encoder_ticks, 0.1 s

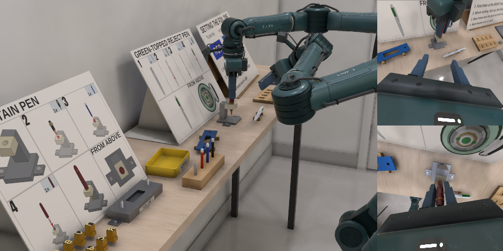R joints 88 15 -90 61 -91 89 -154, 578 -89 95, 0 0 -100, 34 -94 0, 21. L joints 70 30 -76 129 34 -80 -117, 439 -11 161, 65 -41 -64, -52 -85 0, 56. Torso joints 345. Camera 145 1498 579, 32 -88 -34, -94 -34 0
3053,2218,1021,2739,1012,3058,295,21,2843,2387,1179,3518,2431,1141,718,56,345

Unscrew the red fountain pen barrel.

3051,2219,1024,2739,1010,3059,645,21,2843,2387,1179,3518,2430,1141,718,56,345
